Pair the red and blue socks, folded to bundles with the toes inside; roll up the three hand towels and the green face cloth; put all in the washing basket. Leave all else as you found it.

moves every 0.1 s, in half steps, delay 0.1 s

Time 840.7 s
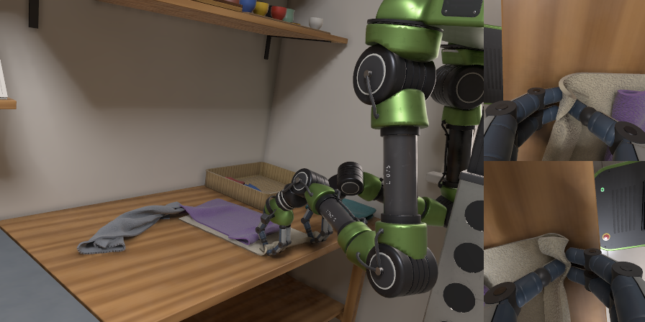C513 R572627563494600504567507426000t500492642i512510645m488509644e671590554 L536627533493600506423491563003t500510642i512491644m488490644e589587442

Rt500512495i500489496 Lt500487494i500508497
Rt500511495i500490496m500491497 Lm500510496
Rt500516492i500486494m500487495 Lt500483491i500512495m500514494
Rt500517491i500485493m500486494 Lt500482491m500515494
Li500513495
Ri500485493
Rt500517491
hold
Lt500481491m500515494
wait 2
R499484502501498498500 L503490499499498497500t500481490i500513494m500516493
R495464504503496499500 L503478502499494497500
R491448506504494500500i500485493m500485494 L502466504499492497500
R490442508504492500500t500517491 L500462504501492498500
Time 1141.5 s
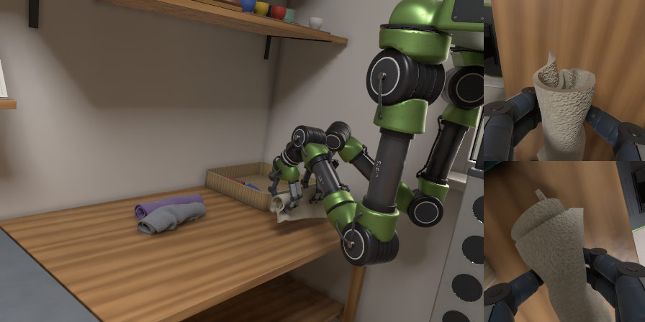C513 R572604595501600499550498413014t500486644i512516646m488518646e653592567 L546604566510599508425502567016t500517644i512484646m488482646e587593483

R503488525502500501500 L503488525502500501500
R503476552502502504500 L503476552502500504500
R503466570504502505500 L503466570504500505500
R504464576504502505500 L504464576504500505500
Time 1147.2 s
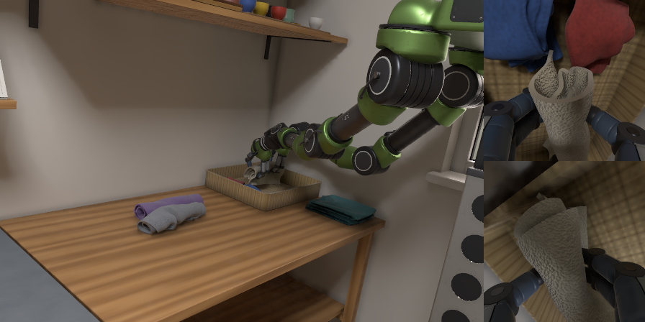C513 R547612706477595520540528413013t500485645i512515646m488517646e622570612 L527611672489593534425470559015t500517645i512485646m488485646e567550560

R528504475499500497500 L506510490
R528504475 L507512488
R529510473498500496500m500493498 L511516486498500499500
R529514473496500495500 L513518482496500495500
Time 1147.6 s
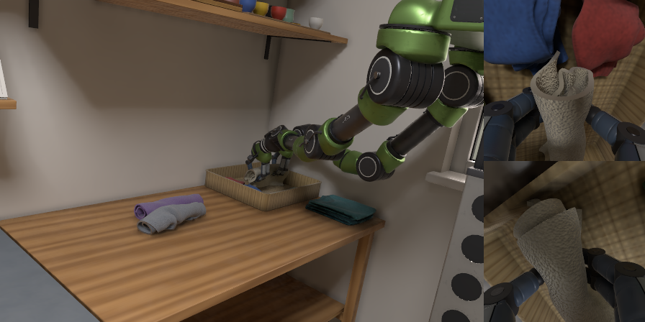C513 R551613703477595520540528413013t500485645i512515646m488517646e625574609 L527613671490594533425471560015t500516645i512485646m488485646e568551559

R529520473494500494500 L517518480494502494500
R529522473494500494500 L520520480494502494500
R526524474493500493500 L521522478495502492500
R523522474492500490500 L522522476492502490500i500506498
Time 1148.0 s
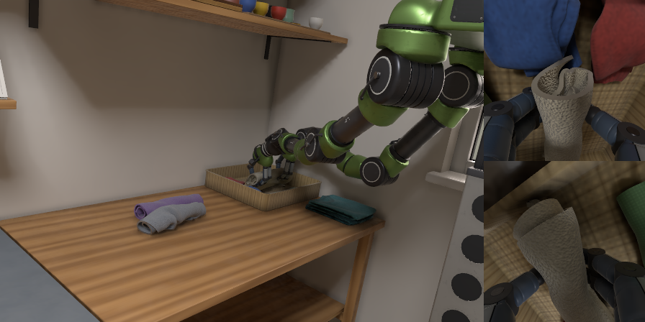C513 R556617698481597517541524412013t500485645i512515646m488516646e628577605 L530617669493595531425475561014t500516645i512485646m488485646e568553558

R522522476490500489500 L519518477492502490500
R521522478490500489500 L518516478490502489500
R515516484 L516512482
R508508491496500495500 L510506488496502495500
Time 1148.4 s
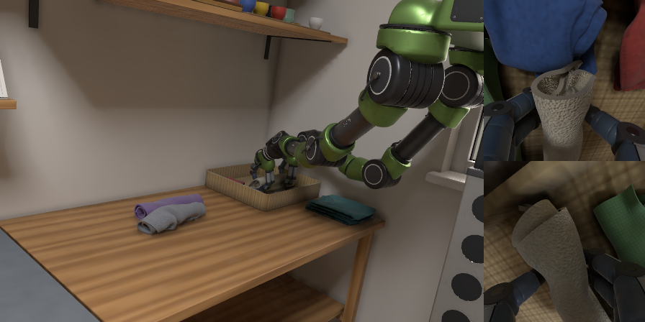C513 R560621694486598512542517411013t500486645i512515646m488517646e630578604 L534621665499596526425482563014t500516645i512485646m488484647e569555557

hold
hold
hold
hold
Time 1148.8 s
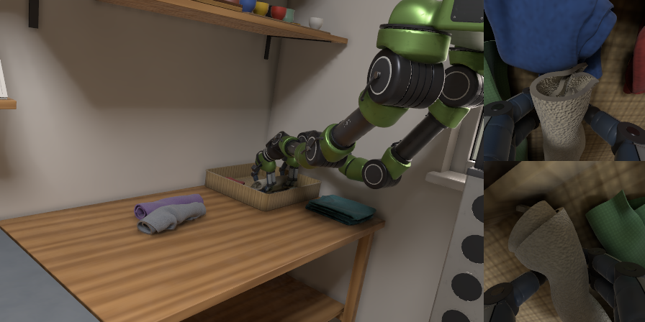C513 R561622693488599510542515411012t500486645i512515647m488517646e630578604 L535622664501597525425484564014t500515645i512485646m488484647e569555556

R501500498 L499500497
Rt500502499i500498499m500497499 L499502497t500498499i500502499m500503498
Rt500495501i500503500m500502500 L498502496498500499500t500504500i500497500m500497499
R498502499498500499500t500493501i500504500m500503500 Lt500506501i500495501m500496500
Rt500489501i500508500m500507500 L498500499t500509501i500492501m500493500
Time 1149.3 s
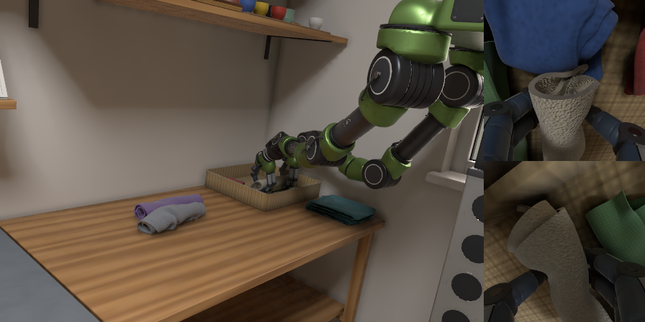C513 R561622693488599510542515411018t500483645i512518647m488518647e630578604 L535623664501597524425485564020t500518645i512482646m488481646e569555557

R498500499499500497500t500493500i500505499m500504500 L498498499499500497500i500493500
R499500497t500491500i500507500m500508500 L498498499t500509500i500493500m500492500
Rt500496500i500504500m500504500 Lt500504500i500496500m500496500
R498498499t500495500i500506500m500506500 L499498497t500504500i500495500m500496500
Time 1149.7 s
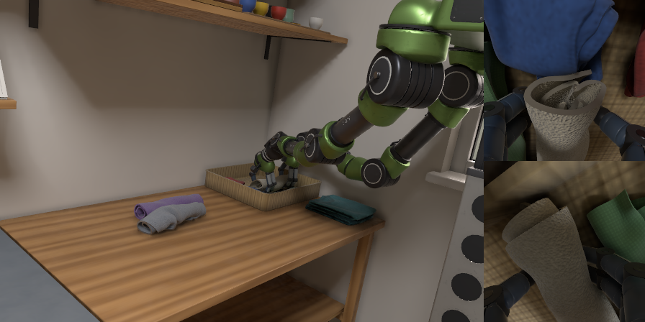C513 R561623693489599510543513411035t500473646i512524646m488525647e629578605 L535623665502597524425486564037t500528646i512474647m488474647e568553558

Rt500497500i500505500 L498496499t500503500i500496500m500496500
R497496501t500495500i500506500m500505500 Lt500504500i500495500m500495500
L498496499
R497494501t500495500i500505500m500505500 L498496499t500505500i500495500m500495500
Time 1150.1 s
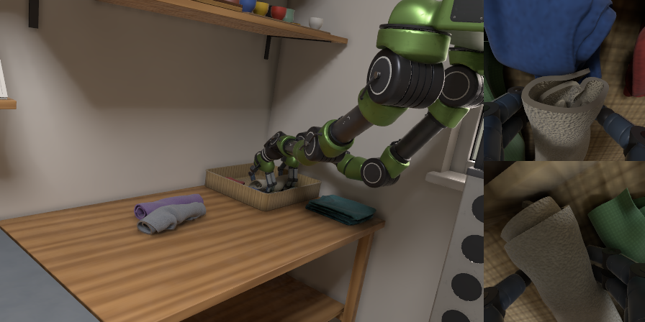C513 R561623694489599510543513411044t500469646i512530647m488530647e629577605 L535623665502597524425486564044t500531646i512470647m488470647e568552558

L498494499m500497500
R497494501t500494500i500506500m500506500 Lt500506500i500494500m500495500
Rt500496500i500504500m500504500 L498496496t500503500i500496500
Rt500494500i500506500m500506500 L498496496t500506500i500494500m500494500
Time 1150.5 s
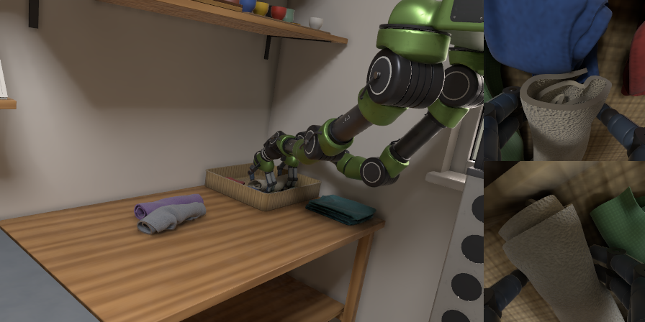C513 R560623694489599510543513411056t500463646i512536646m488536647e628577605 L534623666502597524425486564056t500537646i512464647m488464647e568551559

R498496499t500497500i500504500m500504500 L497496498t500504500i500496500m500496500
R497494501t500494500i500506500m500506500 L498494499t500506500i500494500m500494500
Rt500496500i500504500m500504500 L498494499i500496500m500496500
R498490499t500494500i500506500m500506500 L499490497t500506500i500494500m500494500
